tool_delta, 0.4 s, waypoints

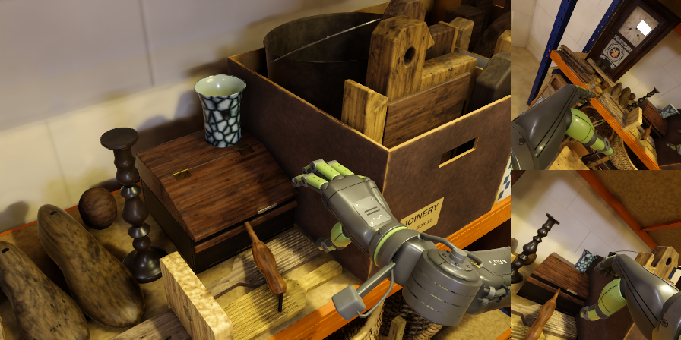R 73 452 538, -38 64 66, -30 -77 57, 80, tips 15 -1 124, 21 94 126, 4 94 125, -12 95 122, -27 92 108. L -61 420 -3, 11 31 94, 99 -10 -9, 96, tips 15 12 123, 21 -106 124, 4 -106 125, -13 -107 122, -28 -104 102. Camera 630, -1 57 82, 100 2 0

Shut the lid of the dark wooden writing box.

done
